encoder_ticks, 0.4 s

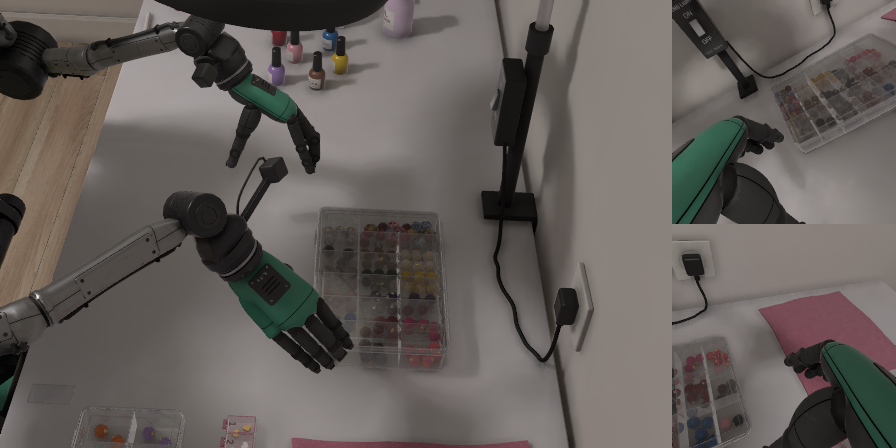R joints 49 41 -54 97 -155 73 -81, 596 -176 138, 23 37 -90, 74 -67 -8, 96, tips 15 -12 123, 21 106 124, 4 106 125, -13 107 122, -28 104 102. L joints 17 13 -12 108 17 -78 21, 523 143 118, -1 -23 -97, -100 0 1, 96, tips 15 12 123, 21 -106 124, 4 -106 125, -13 -107 122, -28 -104 102. Torso joints 286. Camera 619 -983 1066, 0 73 -69, 100 3 4
2609,2518,1429,3156,288,2875,1132,96,15,-12,123,21,106,124,4,106,125,-13,107,122,-28,104,102,2245,2198,1915,3272,2243,1160,2288,96,15,12,123,21,-106,124,4,-106,125,-13,-107,122,-28,-104,102,286

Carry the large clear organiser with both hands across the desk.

2634,2432,1397,3055,237,2878,1342,96,15,-12,123,21,106,124,4,106,125,-13,107,122,-28,104,102,2332,2183,1939,3087,2305,1259,2234,96,15,12,123,21,-106,124,4,-106,125,-13,-107,122,-28,-104,102,286
